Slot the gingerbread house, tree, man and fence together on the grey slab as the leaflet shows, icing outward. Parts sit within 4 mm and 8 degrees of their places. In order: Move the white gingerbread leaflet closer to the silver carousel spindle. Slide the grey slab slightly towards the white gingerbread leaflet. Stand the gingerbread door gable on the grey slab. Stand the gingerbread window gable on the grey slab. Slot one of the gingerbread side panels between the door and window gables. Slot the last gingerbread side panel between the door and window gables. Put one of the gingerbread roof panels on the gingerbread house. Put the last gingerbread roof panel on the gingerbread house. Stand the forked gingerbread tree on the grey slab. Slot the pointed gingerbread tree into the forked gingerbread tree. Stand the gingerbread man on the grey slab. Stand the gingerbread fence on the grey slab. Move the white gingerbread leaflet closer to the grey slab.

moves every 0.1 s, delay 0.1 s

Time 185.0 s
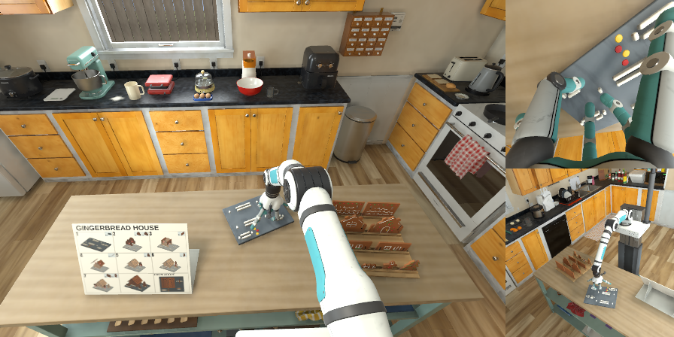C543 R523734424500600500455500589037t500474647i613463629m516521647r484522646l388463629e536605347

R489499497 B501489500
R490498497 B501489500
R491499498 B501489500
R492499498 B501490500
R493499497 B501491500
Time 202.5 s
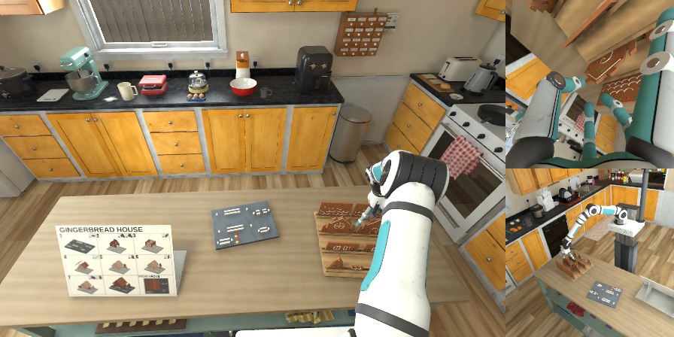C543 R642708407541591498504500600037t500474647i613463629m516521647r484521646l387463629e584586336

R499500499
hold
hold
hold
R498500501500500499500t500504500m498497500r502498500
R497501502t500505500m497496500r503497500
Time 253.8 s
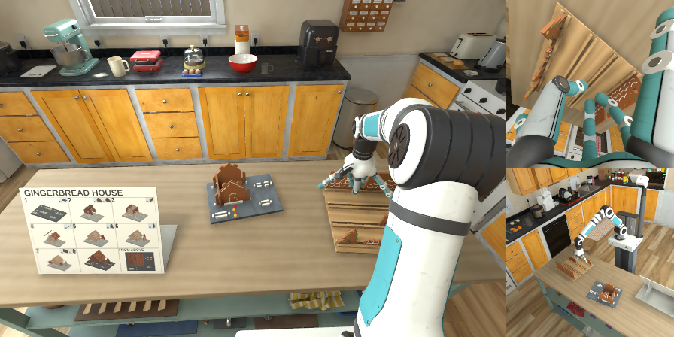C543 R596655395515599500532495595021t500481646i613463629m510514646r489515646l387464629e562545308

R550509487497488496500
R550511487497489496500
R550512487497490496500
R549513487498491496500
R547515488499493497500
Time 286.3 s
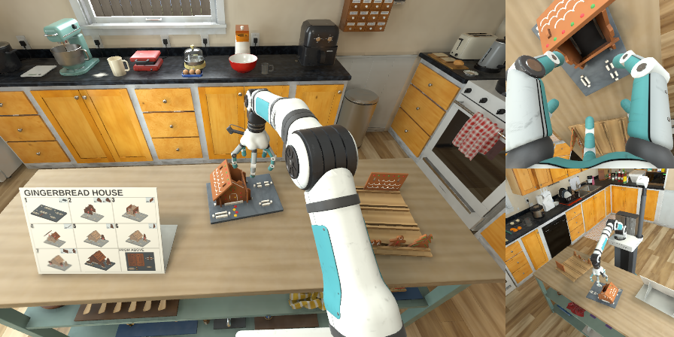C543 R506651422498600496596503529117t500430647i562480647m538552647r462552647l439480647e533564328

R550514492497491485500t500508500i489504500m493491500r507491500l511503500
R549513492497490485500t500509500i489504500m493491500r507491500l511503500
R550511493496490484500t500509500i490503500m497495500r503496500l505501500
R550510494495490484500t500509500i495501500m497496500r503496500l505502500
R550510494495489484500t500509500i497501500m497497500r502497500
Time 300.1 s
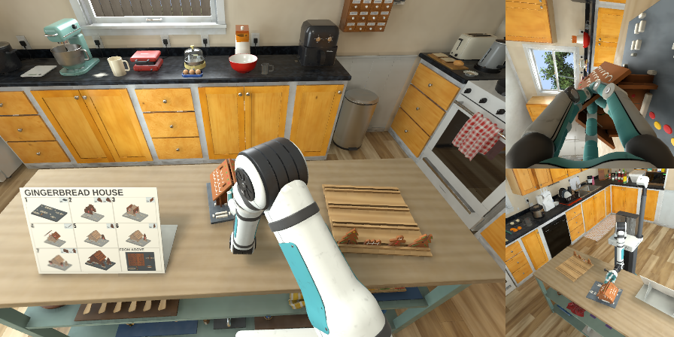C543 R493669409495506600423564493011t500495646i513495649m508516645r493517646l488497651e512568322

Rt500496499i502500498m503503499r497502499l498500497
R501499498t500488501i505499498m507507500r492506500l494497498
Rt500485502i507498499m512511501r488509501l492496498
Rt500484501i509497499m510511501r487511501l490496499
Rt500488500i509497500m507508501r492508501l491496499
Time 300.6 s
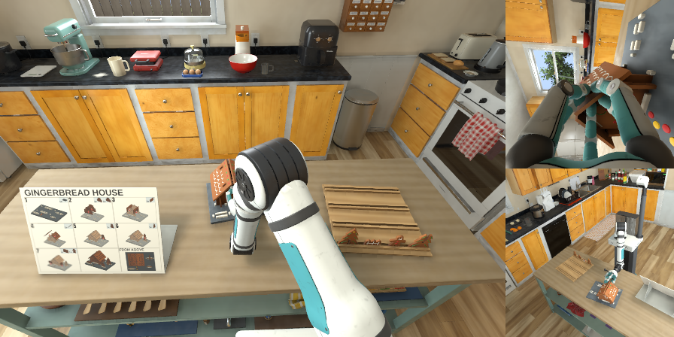C543 R493669409495506600423564493029t500485646i517494647m514522645r487522646l483495647e512568322

Rt500493500m503503501r495505501
R501499497
R502499493m499499500r498502500
R503498488m498498500r499500500
R504498483m498497500r500499500
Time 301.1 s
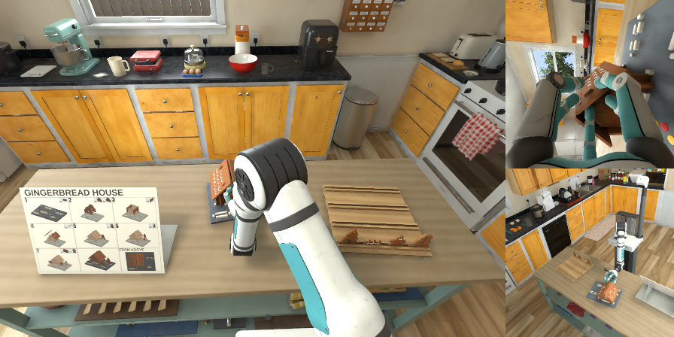C543 R494669408495506600423564493051t500473647i525491647m521529647r478530647l474491646e512567322

R505498481r501499500
R505497484m498497500r502499500
R504497488r502498500
Rm498497500r502498500
Rr502497500
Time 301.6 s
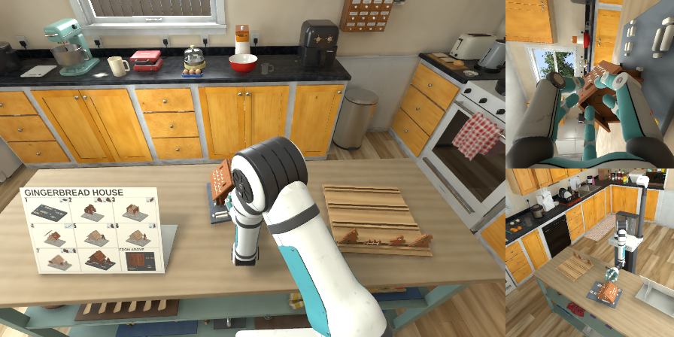C543 R496668400495506600423564492046t500473647i526491647m518525647r479529647l474491646e511565319

Rm498497500
Rr501497500
R501497499r501498500
R501492499r502498500e500493500
R501486499r502498500e500486500
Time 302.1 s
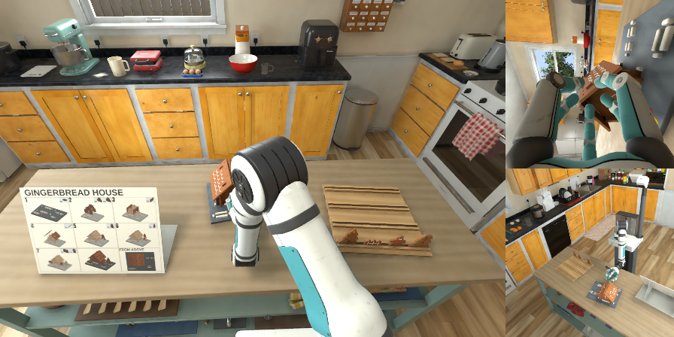C543 R496668400495506600423564493041t500473647i526491647m516522647r482525647l474491646e511565319

R501479499r502497500e500481499
R501474499e502476497
R501476499e501477498
R501479499e500480500
R501480499e499481501
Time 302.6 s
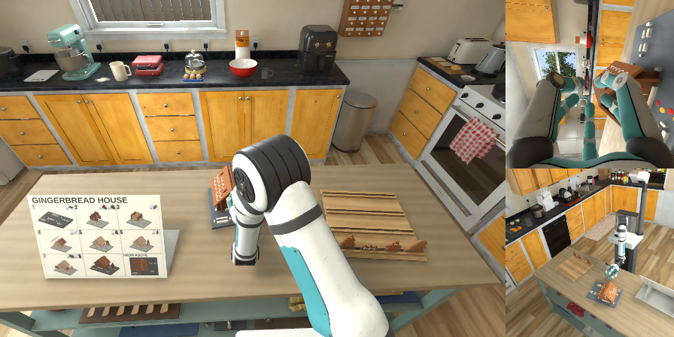C543 R496666400495506600423564493038t500473647i526491647m516522647r484522647l474491646e512564318

R501479499e500480500
R501481499e500481500
R501481499e500482500
R501481499e500482500
R501481499e500482500
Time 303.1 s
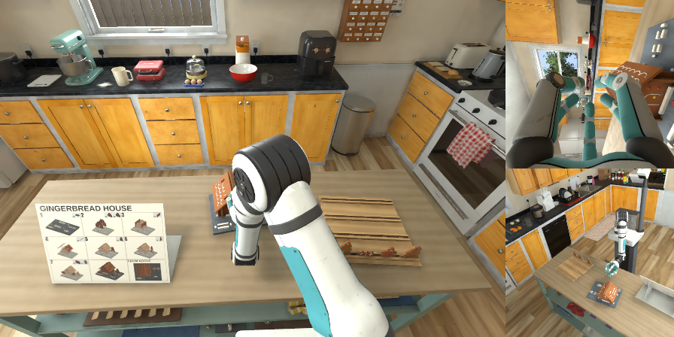C543 R496666400495506600423564493038t500473647i526491647m516522647r484522647l474491646e512564318

R501481499e499482501
R501483499e498484503
R501489499e497489504
hold
hold
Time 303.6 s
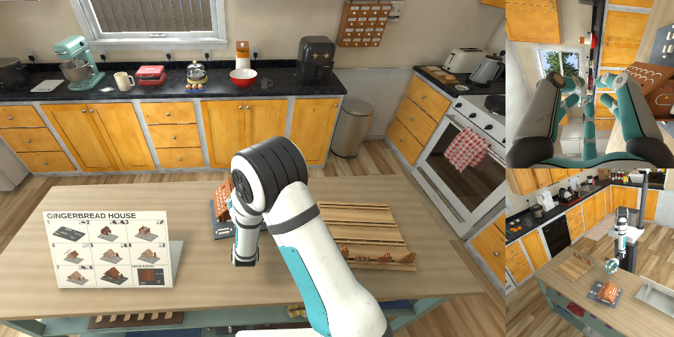C543 R496668400495506600423564493038t500473647i526491647m516522647r484522647l474491646e511565319

hold
hold
hold
Rt500498501i502500501m501502501r499501501l498500501
Rt500486504i518495504m508512504r492511504l483495505
Rt500465506i549484503m521529506r479529506l458487505
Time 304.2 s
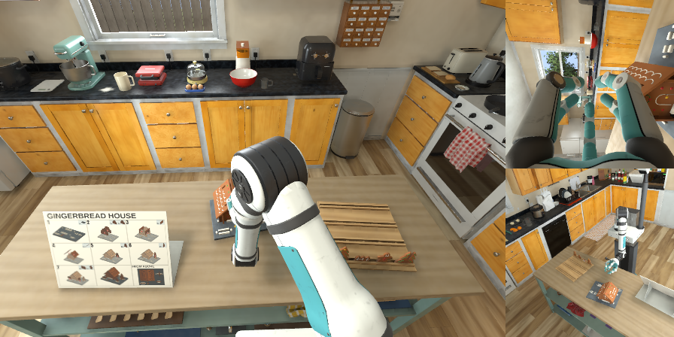C543 R496668400495506600423564493041t500472647i527491648m516523647r483523647l473491647e511565319

Rt500452502i569477491m530541501r469542501l426476488
Rt500452495i559481484m529539495r473537496l436479482
Rt500471494i541487479r482525494l462488484
Rt500487496l487496491
Ri512496491r497505498l490497492
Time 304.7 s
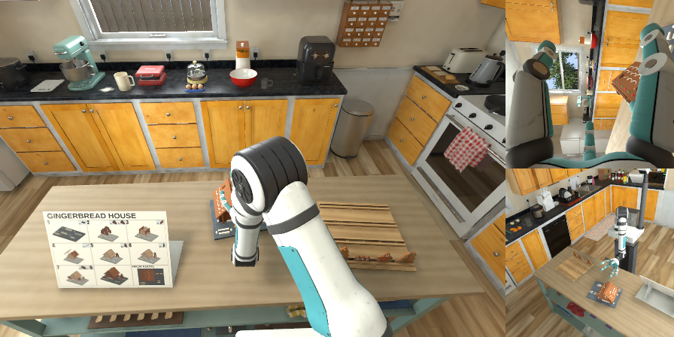C543 R496668400495506600423564493158t500412648i605466636m551570648r449570648l395466636e511565319

Ri505498496
R502495499t500508499i502499498m498498500r502498499
R502485498t500512500m496495500r503495500
R504475498499500501500t500511500m495493500r505493500l498499498
R508466497498501502500t500508500m494492500r505492500
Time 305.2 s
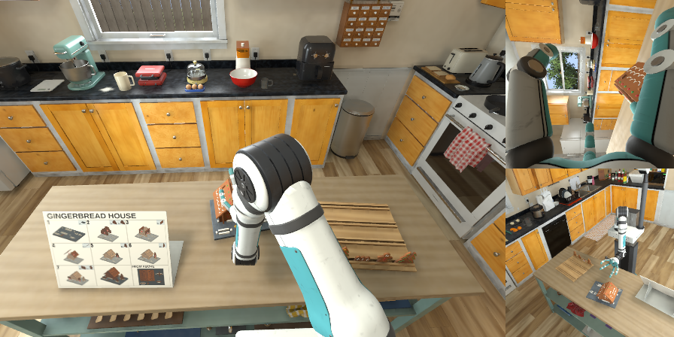C543 R496664399495506600423564493151t500420647i612463629m550568647r450569647l388464630e512563318

R515458496498503504500t500506500m494492500r506492500
R524453494497505507500t500505500m494491500r506492500
R533452492495507509500t500504500m494491500r506492500
R541457490493510512500t500505500m493491500r506492500
R547463488491512515500t500506500m493491500r506492500
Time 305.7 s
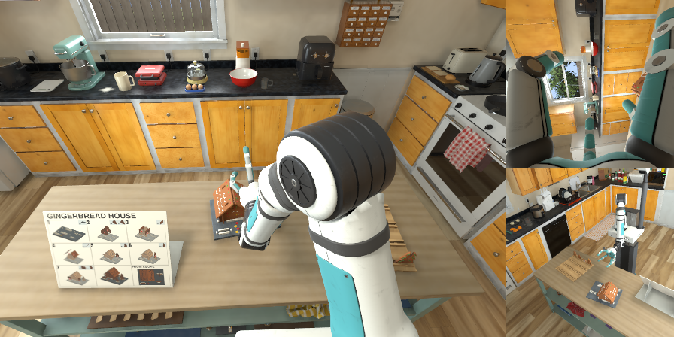C543 R508641397503513599416553495123t500429647i613463629m540555647r459556647l387463629e527543300

R552469487489513518500t500507500m493491500r506491500
R557474486488515520500t500507500m493491500r506491500
R561480486488517520500t500507500m493491500r506491500
R562485486488517520500t500508500m493490500r507491500
R562491486487516520500t500508500m493490500r507491500
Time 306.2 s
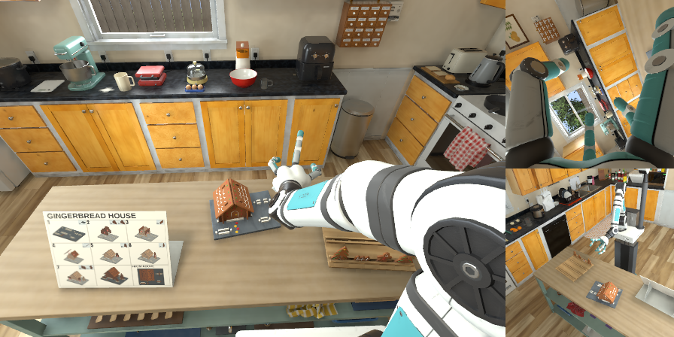C543 R539628391520538590403521512094t500440647i613463629m530542647r468543647l387463629e548531270

R559494486488515520500t500508500m493490500r507491500
R548497489491513516500t500509500m493491500r507491500
R538500492492510512500t500510500m494491500r507491500
R530501495493508509500t500511499m497495499r507490499
R525501496495506507500t500511499m497495499r504495499
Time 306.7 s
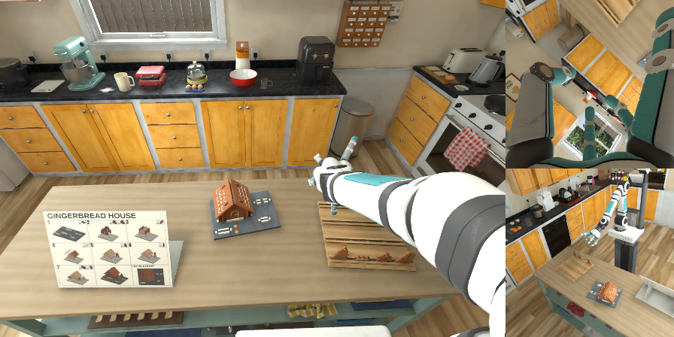C543 R565627384523561576406496533061t500455647i613463629m520528647r479529647l387463629e551531254

R522502496496505506500t500511500m497496500r503495500
R519502495496505506500t500511500r502497500
R517502495496505506500t500504499i499500501m497496499r503495499l501500501
R517502496497505505500t500501500i501500500m499499500r501499500l501500500
R518502496497504505500t500502500
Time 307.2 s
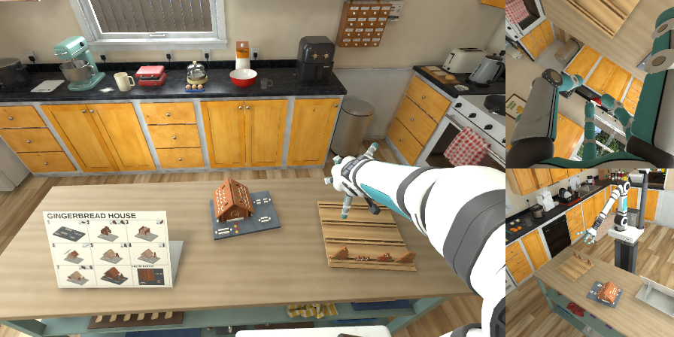C543 R576628382523569569410487542042t500469646i612463629m516522646r484522646l387463629e550531254

R519502496496504506500t500507498i498501502m497496498r503496498l501500500
R521502495496505507500t500500501i499500500m500501500r500501500l497499497
R525504494495506508500t500499500m501501500r500501500l496499496
R530506493494508509500t500499501i504499496r498502501l496499496
R540510491492510513500i502499498
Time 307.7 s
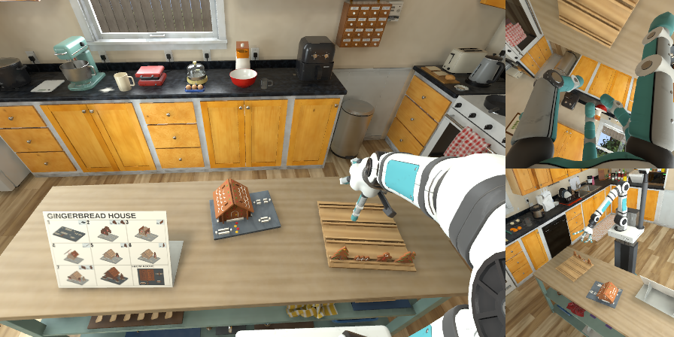C543 R587630380519577561417480552040t500470646i609464633m516522646r484522646l391465633e549530257

R551514489490513517500
R557518488489515519500i503499498
R560522487488515520500i504499496
R560527487487516521500i503499497
R558530487487516521500
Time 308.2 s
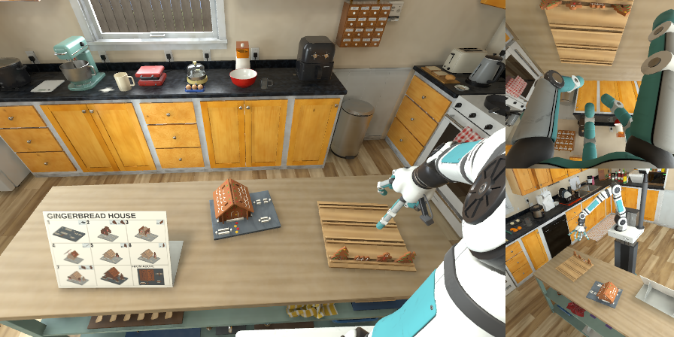C543 R616640373503592540443469576041t500471647i612464630m517523646r483523647l392465633e559532274

R554533488488516520500
R550536488488516519500
R545539489489515518500
R541540490490513517500
R536544491490512516500
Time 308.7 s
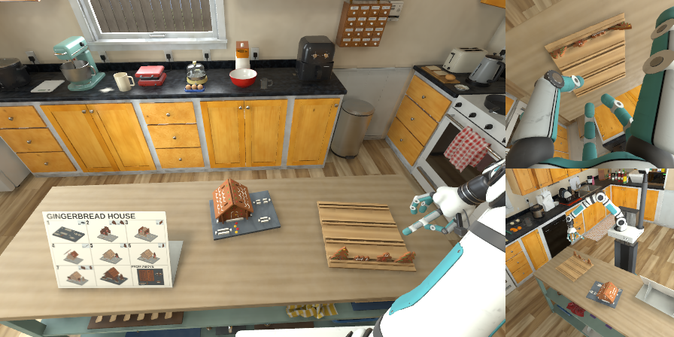C543 R642661367475595520480474594041t500471647i613463629m517523646r483523647l392465633e588547295

R532549491491511514500
R527552492493510512500
R521553494495508509500
R513550495497505505500
R506543497498503502500
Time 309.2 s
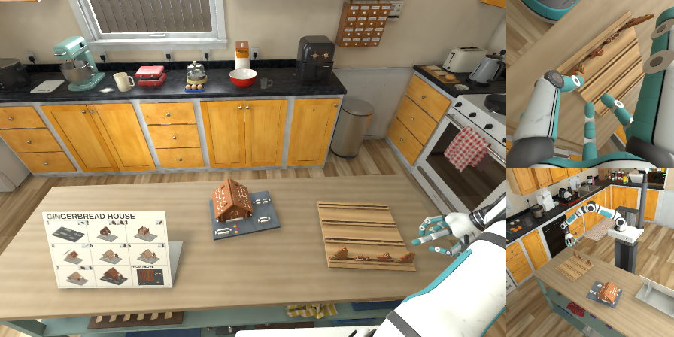C543 R657689363456589513502487599041t500471647i613463629m517523646r483523647l392465633e613575306

R502533498
R499525499500500500500
R498516499
R498507499
R499500499
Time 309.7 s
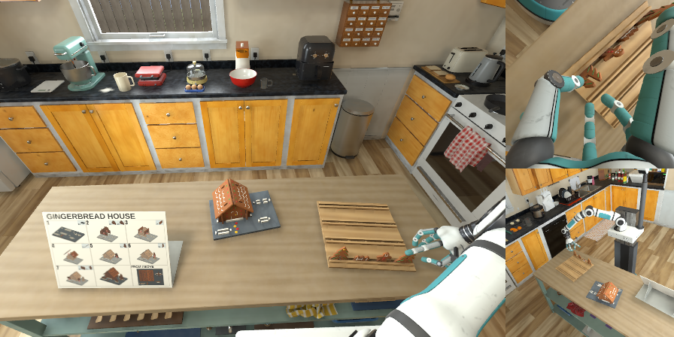C543 R658704363455588512503488599041t500471647i613463629m517523646r483523647l392465633e618588308

hold
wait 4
R498499499
R497499499
hold
hold
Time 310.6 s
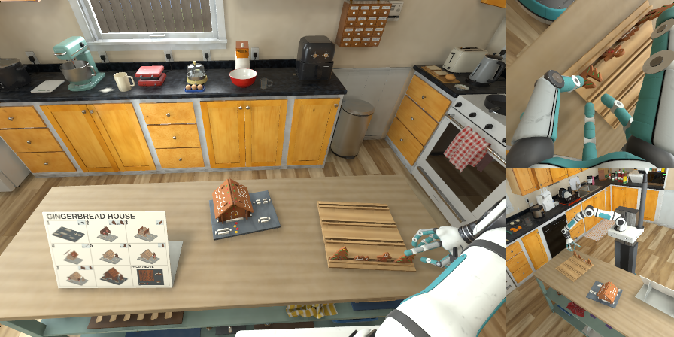C543 R658704363455588512503488599041t500471647i613463629m517523646r483523647l392465633e618588309

hold
R499499500500501500500t500503500m499499500r502498500
R498501501499501500500t500505500m498497500r503496500
R496507501t500505500r503496500
R495513500t500505500m498497500r503496500
R495517499t500505500m498497500r503496500
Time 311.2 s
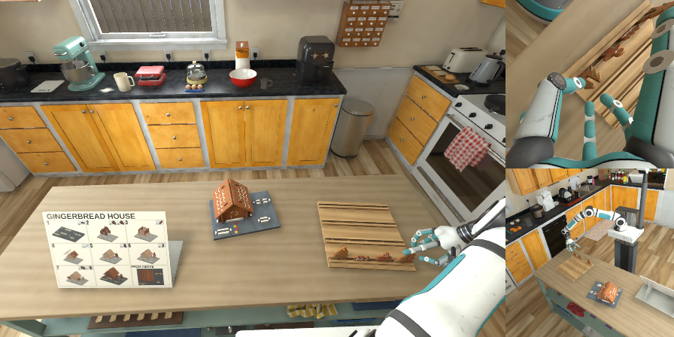C543 R657705364455589512504489599034t500476647i613463629m515521646r486520647l392465633e618589309

R495518499t500505500m498497500r503496500
R496515499t500505500m497497500r503496500
R496512499t500505500m497497500r503496500
R498507499t500505500m497497500r503496500
R498503499t500505500m498496500r504495500
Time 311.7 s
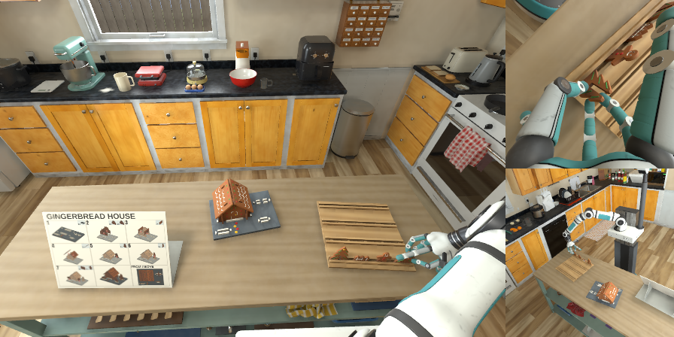C543 R655714364455588512504489599021t500483647i613463629m512517646r490514647l392465633e619594311

R499500499t500505500m498496500r504495500
Rt500505500m497496500r504495499
Rt500505500m497496500r504495499
Rt500500499m497496500r501499499
Rm497495500
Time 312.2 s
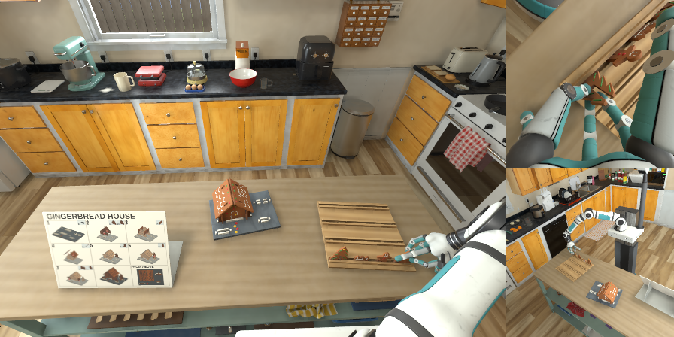C543 R655716364455588512504489599008t500490648i613463629m508512647r494509648l392465633e619595311

Rm496495500
Rt500502499m498498499r501498499
R499499499t500512494i497501503m493492493r507490494l497499497
Rt500522486i494502505m488485486r513483487l499500500
Rt500527479i494502505m485479481r516479481l503501502
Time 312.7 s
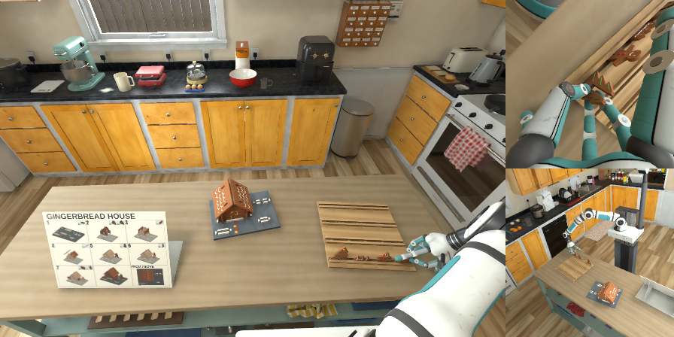C543 R655716364455588512504489599006t500489647i612463629m507508647r493508647l392465633e619595311

R499498499t500526480i494502505m485480482l505502504
R499490499i494502505l506502505
R499482501t500525481i494502505l506502504
R498477511502498498500i494502504l506502504
R495476522503496497500i494502504
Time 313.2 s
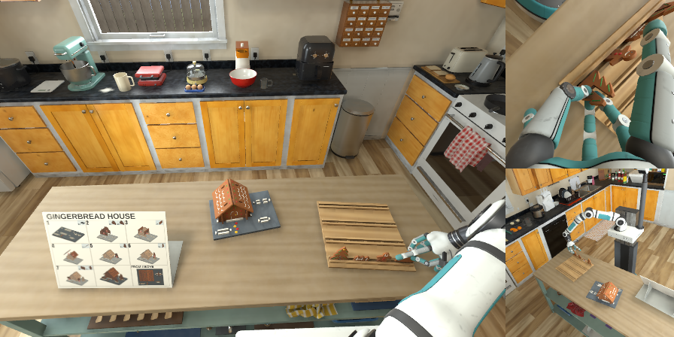C543 R655712364455589512504489599003t500491646i603466638m506508646r495507646l398467639e619592310

R483476530502495497500i495502503l505502503
R470477533500495498500i495502503
R462480532499496500500i496502502l504501502
R458483530499497501500i496501502l504501502
R456486529499497501500i496501502r516479481
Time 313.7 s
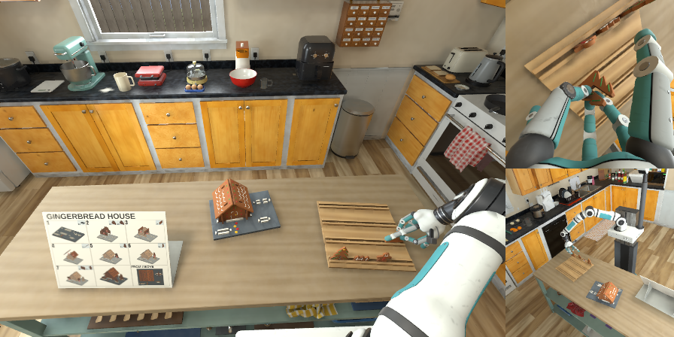C543 R644700379458590510496487599003t500491646i595469643m506508646r495507646l405470643e610584317

R455487528498498501500i496501502l503501502
R454489527498498502500
R453491527498498502500
R453492527498499501500
R452493526498499500500m486481483l499500499
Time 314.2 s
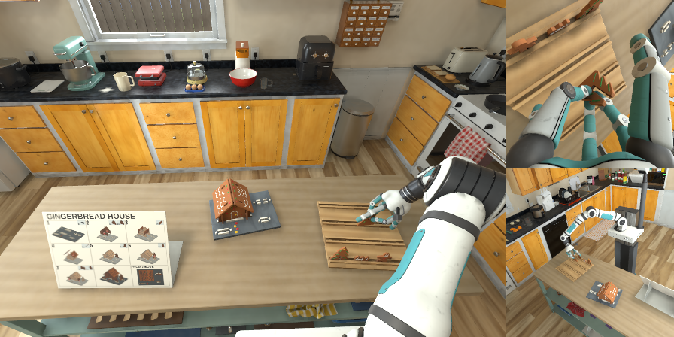C543 R619694395455589505492491599003t500491646i590471645m506508646r495507646l409471645e597579325

R452494526499498501500
R452495526499498501500
R453496526499498500500l502500500
R453497527
R453498527500499500500
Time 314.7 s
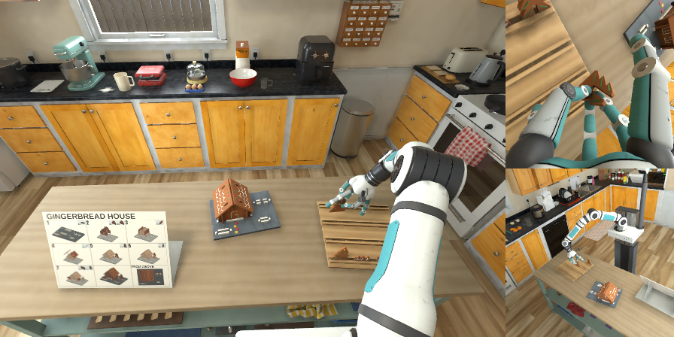C543 R592692409455589500488494599003t500491646i590471645m506508646r495507646l409471644e584579332

R453499526
R453499526501499501500
R453500526501498501500
R454502526
R454503527502499500500
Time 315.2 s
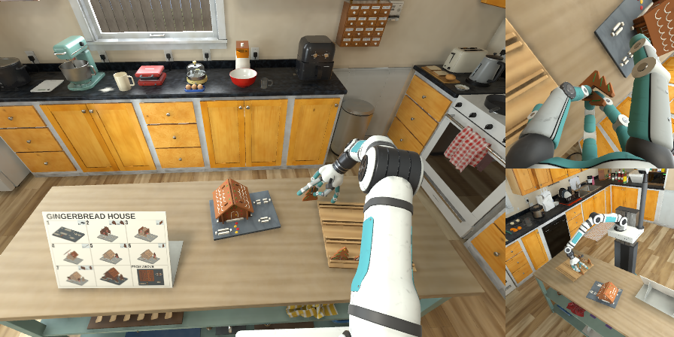C543 R566692424455589499486494599003t500491646i590471645m506508646r495507646l411471645e572584340

R453504526r516478480l500500501
R453504525503499500500
R453507524503499501500
R453509522503498501500
R453514517503497501500
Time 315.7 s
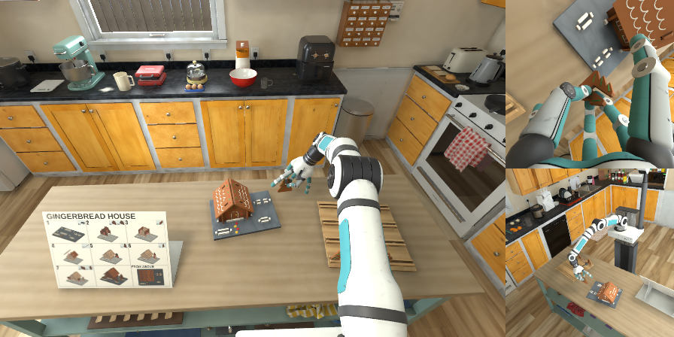C543 R540695439455589501484491598003t500491646i590471645m506508646r495507646l410471645e559595346

R456517510503496501500
R466519498500497500500
R478519487497498500500
R489517485497499501500
R495514489498499501500m486482484r516478479
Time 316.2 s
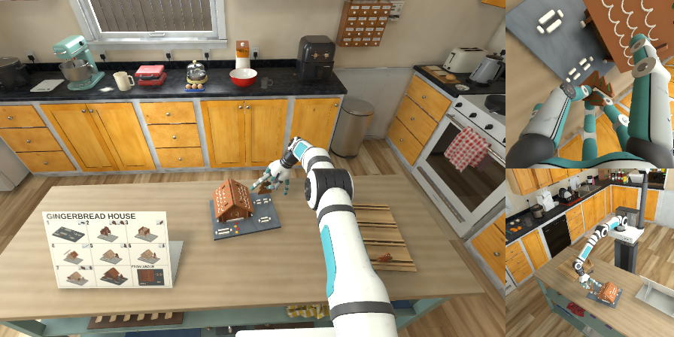C543 R520705441455589498478491597003t500491646i590471645m506508646r495507646l411471645e550607349

R499508494
hold
hold
hold
hold
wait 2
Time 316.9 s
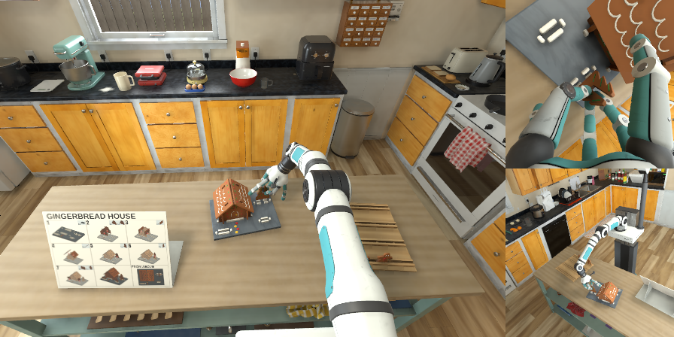C543 R518709438454589496477493597003t500491646i590471645m506508646r495507646l411471645e549608349

R502499499
hold
R502499498
hold
R501498499
hold
R499499497
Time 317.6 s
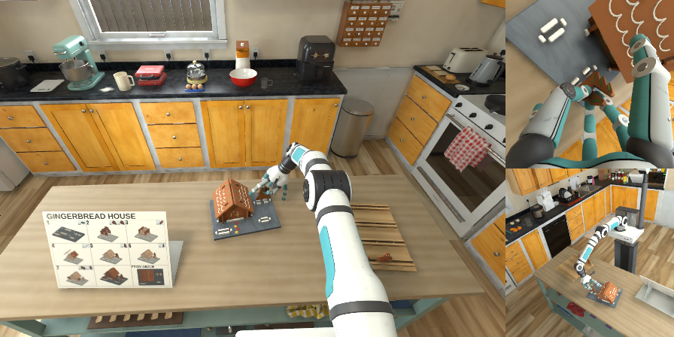C543 R518709438454589496477493597003t500491646i590471645m506508646r495507646l411471645e549608349

R498500495500500499500
R499501496
R500502498
R501503499t501525482m487482485r517477479
R501503499
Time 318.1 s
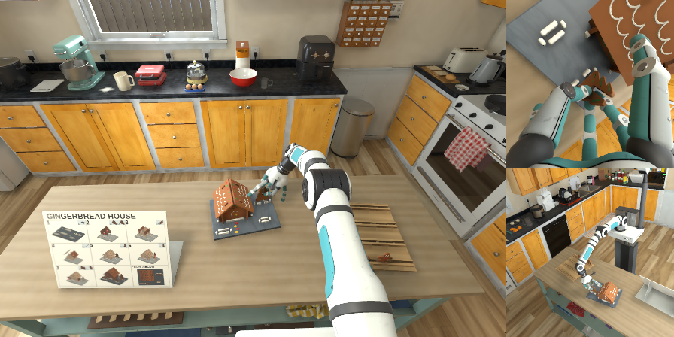C543 R518710437455589496477493597003t500491646i590471645m506508646r495507646l411471645e549607349

R501503499
R501504498
R501504498
R501503499t501525481m486483485r517477478
R501503499
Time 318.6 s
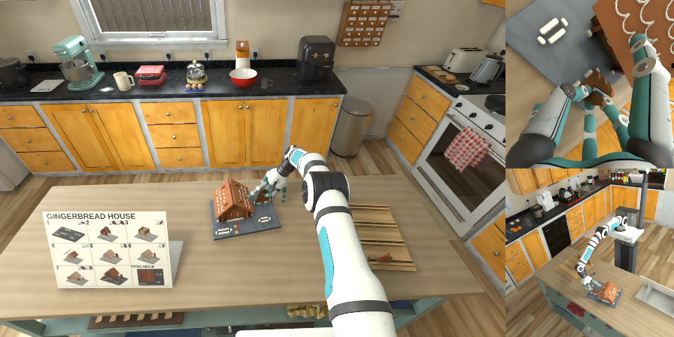C543 R518712437455589496477493597003t500491646i590471645m506508646r495507646l411471645e549610349

R501504499
R501504499t501525481
R501503498t501525481
R501501498501500500500t501525481
Rt501525481
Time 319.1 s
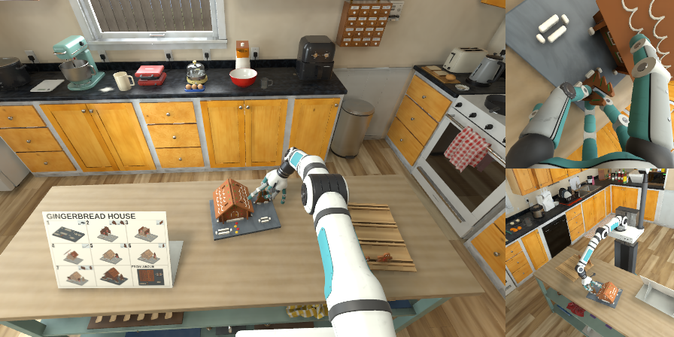C543 R518715438455589496477493597003t500491646i590471645m506508646r495507646l411471645e549612349

Rt501525482
Rt501525482
Rt501519487m490487490r513482485
Rt500507496m496495497r505493495
Rt500499500m500501500r500501500
hold
Rt500500499m500500499r500500499
Rt500500499m500500499r500500499
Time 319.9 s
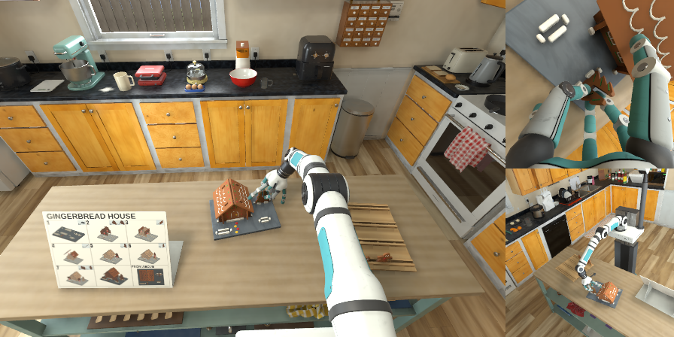C543 R518715438455589497477492597007t500489646i590471645m508509647r494509647l411471645e549611349

Rt500497499m501502499r499502499
Rt500493500i508498496m503505500r496505500l492498496
Rt500488500i513496492m505507500r494508500l487496492
Rt500488501i517494489m506509500r493510501l484495489
Rm505508500r494508501l485495489
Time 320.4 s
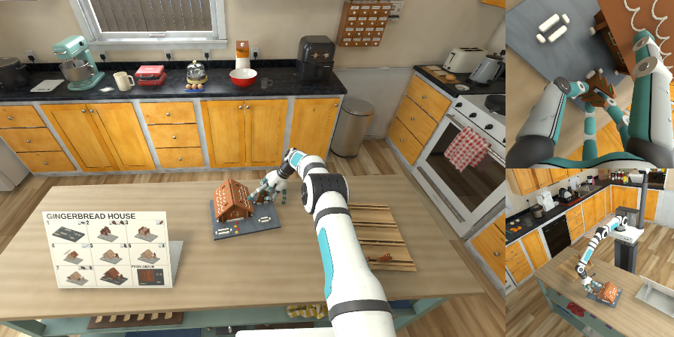C543 R518715437455589496477492597019t500481646i596469642m510514646r491514646l404469642e549611349

Ri510497492l489496491
Rr498502500
Ri504499496l498499498
R501497499
R502491499l496499496
